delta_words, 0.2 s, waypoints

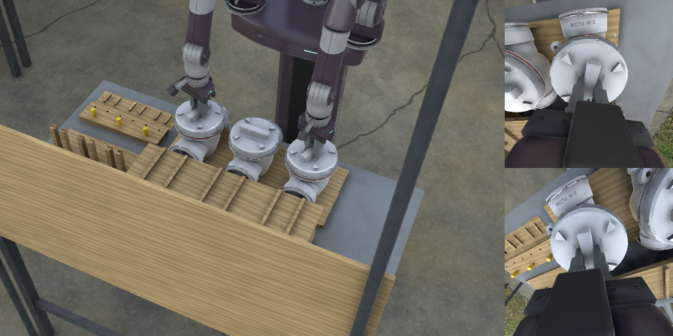R -122 1376 1417, 0 100 1, 76 0 -65, 20. L 215 1375 1264, 0 100 -1, 75 0 -66, 20. Base. Camera 1559, 2 76 65, 100 -3 0

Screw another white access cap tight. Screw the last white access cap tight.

R near 1 cw 47 tipleft 1 close 20 L right 0 cw 47 close 20
